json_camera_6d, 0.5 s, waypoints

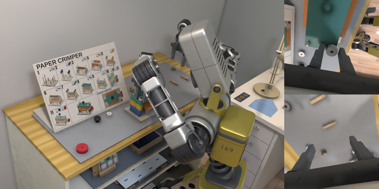R 199 -189 1821, -11 82 56, 54 52 -66, 80. L -4 15 1549, -11 82 56, 71 46 -53, 32. Base. Camera 1016, 10 -82 -56
{"right": {"position": [0.199, -0.189, 1.821], "rotation": [0.831, -0.233, 0.505, 0.545, 0.519, -0.658], "gripper": 0.080}, "left": {"position": [-0.004, 0.015, 1.549], "rotation": [0.698, -0.340, 0.630, 0.708, 0.462, -0.534], "gripper": 0.032}, "base": [0.000, 0.000, 0.000]}

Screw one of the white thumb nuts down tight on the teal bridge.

{"right": {"position": [0.199, -0.189, 1.821], "rotation": [0.831, -0.233, 0.505, 0.545, 0.520, -0.658], "gripper": 0.080}, "left": {"position": [-0.004, 0.015, 1.549], "rotation": [0.631, -0.387, 0.672, 0.769, 0.426, -0.477], "gripper": 0.000}, "base": [0.000, 0.000, 0.000]}
